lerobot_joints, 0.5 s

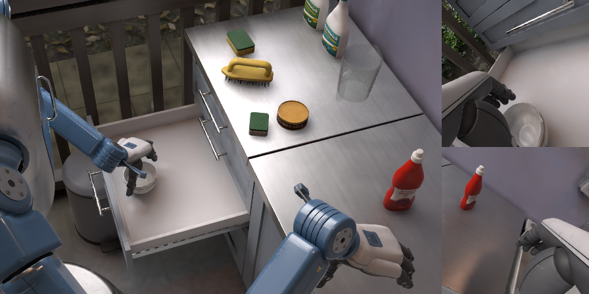R joints 39 55 -23 110 50 -86 30, 741 -417 631, 0 0 -100, 100 0 0, 136, tips 21 -15 175, 30 148 177, 6 149 178, -18 150 173, -40 147 146. L joints -13 40 -42 104 -21 -76 109, 403 370 78, 3 5 -100, -63 -77 -5, 136, tips 21 15 175, 30 -147 178, 6 -149 178, -18 -150 173, -40 -147 146. Torso joints 444. Camera 268 -925 1748, 20 62 -76, 96 -26 4
{"right_j1.pos": 39.1, "right_j2.pos": 54.6, "right_j3.pos": -22.9, "right_j4.pos": 110.3, "right_j5.pos": 50.0, "right_j6.pos": -86.2, "right_j7.pos": 29.7, "right_grip.pos": 100, "right_thumb_x.pos": 21.2, "right_thumb_y.pos": -15.5, "right_thumb_z.pos": 175.3, "right_index_x.pos": 29.9, "right_index_y.pos": 148.4, "right_index_z.pos": 177.0, "right_middle_x.pos": 5.6, "right_middle_y.pos": 149.1, "right_middle_z.pos": 178.0, "right_ring_x.pos": -17.8, "right_ring_y.pos": 149.7, "right_ring_z.pos": 172.7, "right_little_x.pos": -39.9, "right_little_y.pos": 147.0, "right_little_z.pos": 145.9, "left_j1.pos": -12.5, "left_j2.pos": 40.1, "left_j3.pos": -41.6, "left_j4.pos": 103.6, "left_j5.pos": -20.7, "left_j6.pos": -76.3, "left_j7.pos": 108.6, "left_grip.pos": 100, "left_thumb_x.pos": 20.9, "left_thumb_y.pos": 15.5, "left_thumb_z.pos": 174.7, "left_index_x.pos": 30.2, "left_index_y.pos": -146.5, "left_index_z.pos": 177.6, "left_middle_x.pos": 5.9, "left_middle_y.pos": -149.3, "left_middle_z.pos": 177.9, "left_ring_x.pos": -18.1, "left_ring_y.pos": -149.8, "left_ring_z.pos": 172.5, "left_little_x.pos": -40.0, "left_little_y.pos": -147.0, "left_little_z.pos": 145.9, "t1.pos": 444.3}

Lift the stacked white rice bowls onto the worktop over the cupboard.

{"right_j1.pos": 39.1, "right_j2.pos": 54.6, "right_j3.pos": -22.9, "right_j4.pos": 110.3, "right_j5.pos": 50.0, "right_j6.pos": -86.2, "right_j7.pos": 29.7, "right_grip.pos": 100, "right_thumb_x.pos": 21.2, "right_thumb_y.pos": -15.5, "right_thumb_z.pos": 175.3, "right_index_x.pos": 29.9, "right_index_y.pos": 148.4, "right_index_z.pos": 177.0, "right_middle_x.pos": 5.6, "right_middle_y.pos": 149.1, "right_middle_z.pos": 178.0, "right_ring_x.pos": -17.8, "right_ring_y.pos": 149.7, "right_ring_z.pos": 172.7, "right_little_x.pos": -39.9, "right_little_y.pos": 147.0, "right_little_z.pos": 145.9, "left_j1.pos": -11.9, "left_j2.pos": 37.6, "left_j3.pos": -42.0, "left_j4.pos": 98.0, "left_j5.pos": -22.7, "left_j6.pos": -72.8, "left_j7.pos": 109.9, "left_grip.pos": 100, "left_thumb_x.pos": 21.0, "left_thumb_y.pos": 15.4, "left_thumb_z.pos": 174.8, "left_index_x.pos": 30.2, "left_index_y.pos": -148.7, "left_index_z.pos": 177.2, "left_middle_x.pos": 6.0, "left_middle_y.pos": -149.5, "left_middle_z.pos": 177.9, "left_ring_x.pos": -18.1, "left_ring_y.pos": -149.9, "left_ring_z.pos": 172.5, "left_little_x.pos": -39.9, "left_little_y.pos": -147.3, "left_little_z.pos": 145.3, "t1.pos": 444.4}
